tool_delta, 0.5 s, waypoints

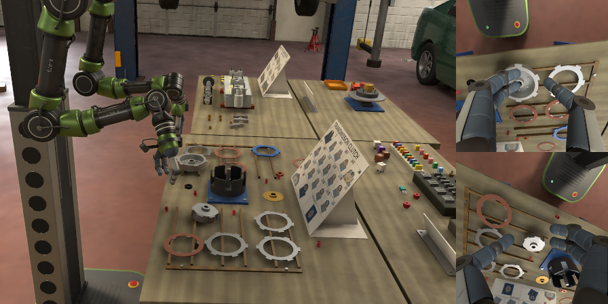R -154 654 1285, 0 100 0, -50 0 87, 52, tips 0 -35 133, 12 34 134, -12 34 134. L -171 696 1785, 0 100 0, 17 0 98, 37, tips 0 28 146, 12 -26 147, -12 -26 147. Base. Camera 1650, 2 40 92, 100 -5 0

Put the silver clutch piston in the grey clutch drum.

R501500500500500500501t500500500i500500500m500500500 L501500500500500500501t500500500i500500500m500500500 B562451511
